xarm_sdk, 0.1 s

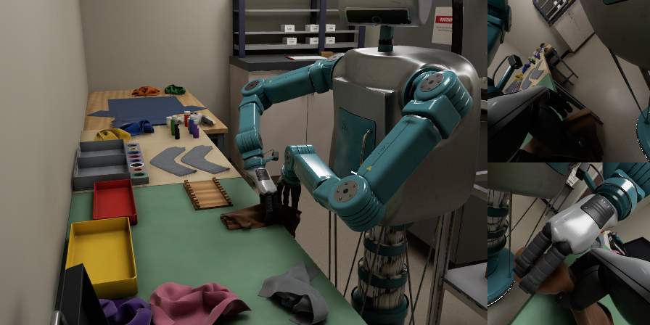R 340 -93 18, 0 3 -100, -4 100 3, 26, tips 16 27 124, 21 68 125, 4 69 125. L 273 -95 25, 0 0 -100, -1 100 0, 55, tips 15 -12 124, 21 -82 125, 4 -82 125. Base. Camera 764 1114 589, -27 -91 -31, -96 28 0
right.set_servo_cartesian([340.4, -93.4, 17.6, 178.5, -0.1, -177.4])
right.set_gripper_position(233)
right.move_thumb(15.5, 27.0, 124.4)
right.move_index(20.9, 68.2, 125.2)
right.move_middle(3.9, 68.5, 125.1)
left.set_servo_cartesian([273.2, -95.3, 24.8, -179.9, 0.1, -179.7])
left.set_gripper_position(485)
left.move_thumb(15.2, -11.9, 124.3)
left.move_index(21.5, -81.5, 125.3)
left.move_middle(3.6, -81.9, 125.4)
base.move(0.0, 0.0, 0.0)

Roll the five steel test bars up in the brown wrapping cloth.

right.set_servo_cartesian([340.5, -94.8, 14.3, 178.8, -0.2, -177.6])
right.set_gripper_position(97)
right.move_thumb(16.5, 44.0, 119.7)
right.move_index(20.3, 56.7, 122.5)
right.move_middle(4.1, 62.9, 123.4)
left.set_servo_cartesian([273.5, -95.4, 24.6, -179.9, 0.2, -179.6])
left.set_gripper_position(486)
left.move_thumb(15.5, -12.0, 124.3)
left.move_index(21.4, -81.7, 125.3)
left.move_middle(3.6, -82.1, 125.4)
